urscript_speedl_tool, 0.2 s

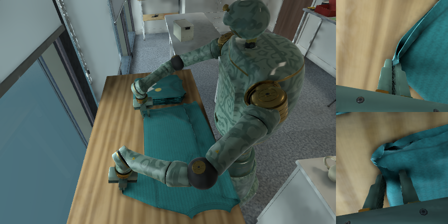R -171 803 852, 4 100 0, 99 -4 13, 26. L -232 786 385, -24 97 -4, 96 24 12, 3. Base. Camera 1617, -3 68 74, 100 4 0

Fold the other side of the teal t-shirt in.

speedl(in_tool([0.000, 0.010, 0.000, 0.00, 0.00, 0.00]), a=5) # right
rq_move(205) # right
speedl(in_tool([0.000, 0.000, 0.000, 0.00, 0.00, 0.00]), a=5) # left
rq_move(244) # left
set_base([0.000, 0.000, 0.00])
